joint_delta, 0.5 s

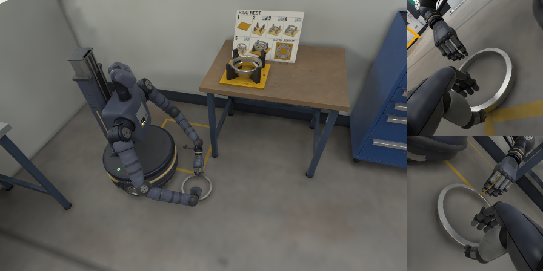R joints 25 36 -46 56 101 -66 -108, 440 -248 64, -1 14 -99, -7 99 14, 39, tips 15 20 125, 21 74 126, 4 74 125, -13 75 121, -27 76 109. L joints 28 16 -63 67 77 -41 -66, 425 -32 64, 0 -14 -99, -7 99 -14, 39, tips 15 -19 124, 21 -74 126, 4 -74 126, -12 -74 121, -28 -76 110. Torso joints 145. Base. Camera 743 -1124 1624, -15 68 -72, 99 13 -8

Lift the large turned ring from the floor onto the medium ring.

R508468502434498498458501t499499499i500500500m500500500r500500500l500500500 L492479507448520513449499t500500500i500500500m500501500r500500500l500500500 B500500500
